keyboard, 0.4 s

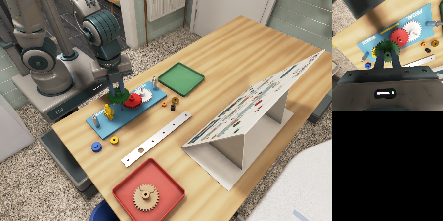R -154 500 483, 1 100 1, 93 -1 37, 19. Base. Camera 617, 1 78 63, 100 -1 0

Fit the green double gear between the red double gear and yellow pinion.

> f4 w1 x19
